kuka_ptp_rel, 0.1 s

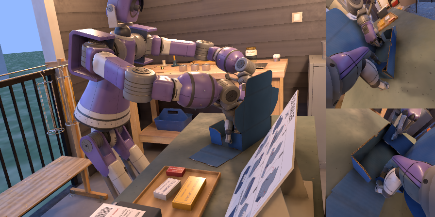R joints 94 33 -89 74 92 -59 -36, 544 -117 14, -8 -23 -97, 29 93 -25, 0, tips 20 33 108, 20 48 104, 6 45 62, -10 43 56. L joints 97 38 -91 76 113 -49 -57, 552 89 53, 4 -5 -100, -17 98 -5, 45, tips 15 -6 124, 15 -88 125, 6 -44 76, -10 -40 66. Torso joints 468. Base. Camera 763 -1093 468, -43 86 -28, 90 41 -11

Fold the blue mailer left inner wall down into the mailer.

R: PTP_REL {A1 -0.31, A2 -0.23, A3 -0.09, A4 -0.25, A5 -0.17, A6 0.08, A7 -0.13}
L: PTP_REL {A1 -0.01, A2 -0.05, A3 0.03, A4 -0.13, A5 0.05, A6 -0.06, A7 -0.08}
L: GRIP(44.5)
